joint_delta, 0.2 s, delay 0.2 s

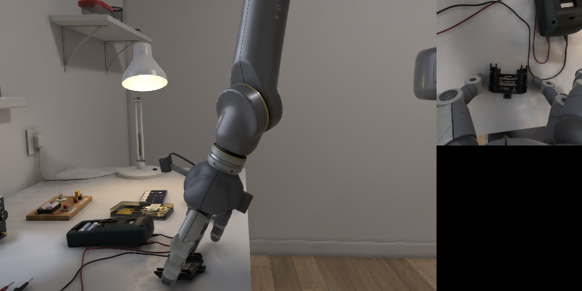R joints -46 57 9 114 51 -22 64, 410 434 27, 33 23 -91, 58 -82 0, 93, tips 0 -59 176, 30 124 157, 0 57 178, -30 117 164. Torso joints 833. Camera -101 808 313, 74 -66 -15, -66 -75 0

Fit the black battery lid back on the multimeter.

R503504503499497497503501t500499500i500501500m500500500r500508494
